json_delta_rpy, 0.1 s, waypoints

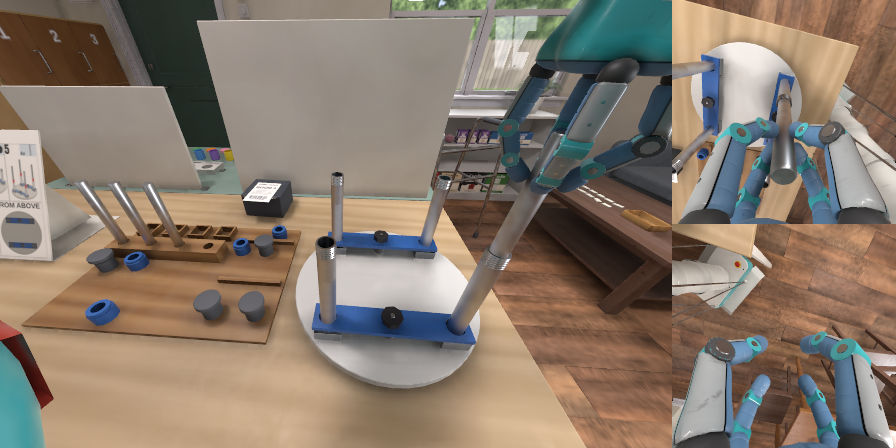R 297 -400 1186, 0 0 -100, 1 -100 0, 47, tips 0 -30 123, 29 0 123, 0 30 123, -30 0 123. L 410 -12 1091, 0 2 -100, -8 -100 -2, 18, tips 0 16 123, 16 0 123, 0 -15 123, -15 0 123. Base. Head 32 36. Camera 150 46 1173, 69 43 -59, 53 -85 0

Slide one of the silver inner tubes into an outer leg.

{"right": {"position": {"x": -0.4, "y": 0.7, "z": 0.1}, "index": {"index_x": 0.1, "index_y": 0.0, "index_z": 0.0}, "middle": {"middle_x": 0.0, "middle_y": -0.4, "middle_z": -0.1}, "ring": {"ring_x": -0.1, "ring_y": 0.0, "ring_z": -0.1}}, "left": {"position": {"x": 0.1, "y": -0.1, "z": 24.8}, "rotation": {"roll": 0.0, "pitch": 0.0, "yaw": 0.8}, "grip": 0.29, "thumb": {"thumb_x": 0.0, "thumb_y": 10.4, "thumb_z": -0.1}, "index": {"index_x": 10.8, "index_y": 0.0, "index_z": -0.1}, "middle": {"middle_x": 0.0, "middle_y": -11.2, "middle_z": -0.1}, "ring": {"ring_x": -10.7, "ring_y": 0.0, "ring_z": -0.1}}, "head": {"pan": -0.2, "tilt": 0.0}}
